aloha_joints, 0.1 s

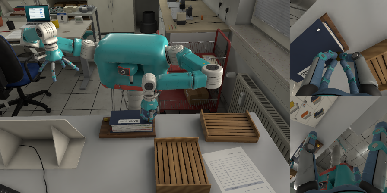R joints 100 84 -57 116 -58 107 51, 357 -302 1063, -1 2 -100, -98 -19 1, 126, tips 0 -72 124, 96 0 109, 0 72 124, -96 0 109. L joints 86 57 -72 120 -87 87 -167, 397 170 853, 1 0 -100, -37 93 0, 12, tips 0 12 121, 14 0 123, 0 -13 122, -14 0 122. Torso joints 326. Base. Camera 1230 325 1583, -80 -17 -57, -19 98 -2
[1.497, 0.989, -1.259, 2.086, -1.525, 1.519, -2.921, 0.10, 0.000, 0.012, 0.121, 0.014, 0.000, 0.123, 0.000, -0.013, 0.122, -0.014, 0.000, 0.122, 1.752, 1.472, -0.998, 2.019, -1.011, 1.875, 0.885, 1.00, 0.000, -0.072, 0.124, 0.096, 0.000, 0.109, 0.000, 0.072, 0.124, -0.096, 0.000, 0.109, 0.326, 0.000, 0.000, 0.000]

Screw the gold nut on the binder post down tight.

[1.492, 0.991, -1.261, 2.088, -1.529, 1.515, -2.870, 0.00, 0.000, 0.009, 0.118, 0.003, 0.000, 0.116, 0.000, -0.003, 0.116, -0.005, 0.000, 0.116, 1.753, 1.471, -0.998, 2.019, -1.011, 1.876, 0.886, 1.00, 0.000, -0.072, 0.124, 0.096, 0.000, 0.108, 0.000, 0.072, 0.124, -0.095, 0.000, 0.109, 0.326, 0.000, 0.000, 0.000]
